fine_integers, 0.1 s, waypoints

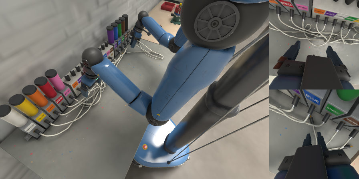R 515 -337 917, 24 19 -95, 65 -76 1, 24. L 457 204 990, 27 1 -96, 4 -100 0, 94. Base. Camera 99 460 1507, 25 -55 -80, -88 -47 5
51530,-33698,91690,-28242,-10339,-4453,2424,45673,20372,98973,-31018,-612,-4349,9390,0,0,0

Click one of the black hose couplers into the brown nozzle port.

51665,-33490,91024,-28319,-10131,-4566,2024,45670,20361,98985,-30984,-637,-4442,9390,-78,-9,-8
